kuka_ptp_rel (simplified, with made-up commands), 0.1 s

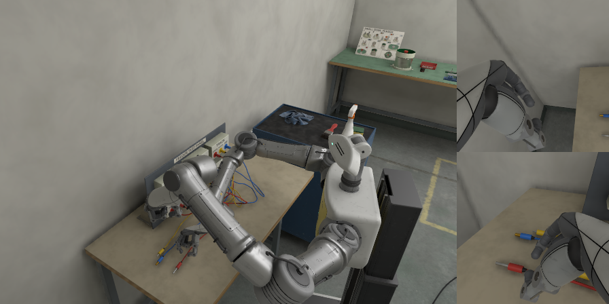R joints 92 27 -93 93 -140 52 -45, 644 140 45, 12 58 -81, 98 -21 0, 10, tips 17 32 122, 18 69 124, 6 47 81, -10 43 71. L joints 115 87 -80 87 -84 83 -134, 602 350 462, 5 -17 -98, -96 -29 0, 10, tips 17 -32 122, 18 -70 124, 7 -47 80, -11 -43 71. Torso joints 653. Base. Camera 245 1027 1171, 20 -81 -54, -97 -24 1

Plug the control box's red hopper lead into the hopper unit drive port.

R: PTP_REL {A1 -0.12, A2 -0.64, A3 -0.01, A4 -1.07, A5 0.12, A6 -0.33, A7 -0.32}
R: GRIP(9.6)
L: GRIP(10.1)
